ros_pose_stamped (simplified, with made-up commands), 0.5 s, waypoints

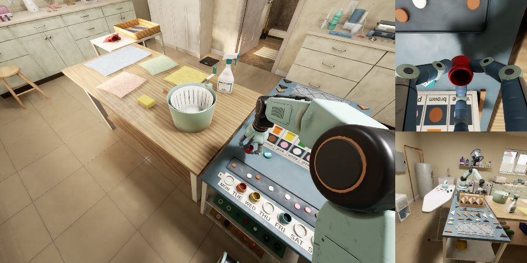R 493 294 73, 0 1 -100, 53 85 1, 28, tips 0 -22 144, 18 11 145, -20 12 145. Base. Camera 38 256 665, 51 38 -77, 60 -80 0
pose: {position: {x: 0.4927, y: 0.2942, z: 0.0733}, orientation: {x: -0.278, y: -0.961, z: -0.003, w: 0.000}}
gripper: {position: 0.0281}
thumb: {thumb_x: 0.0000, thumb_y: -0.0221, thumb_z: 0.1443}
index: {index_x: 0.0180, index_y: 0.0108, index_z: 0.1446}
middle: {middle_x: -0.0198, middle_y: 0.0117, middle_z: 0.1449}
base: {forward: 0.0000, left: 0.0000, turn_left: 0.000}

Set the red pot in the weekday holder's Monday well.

pose: {position: {x: 0.3520, y: 0.2974, z: 0.0741}, orientation: {x: -0.278, y: -0.961, z: -0.001, w: 0.004}}
gripper: {position: 0.0132}
thumb: {thumb_x: 0.0000, thumb_y: 0.0011, thumb_z: 0.1320}
index: {index_x: -0.0113, index_y: -0.0065, index_z: 0.1234}
middle: {middle_x: 0.0098, middle_y: -0.0057, middle_z: 0.1251}
base: {forward: -0.0004, left: 0.0001, turn_left: 0.000}
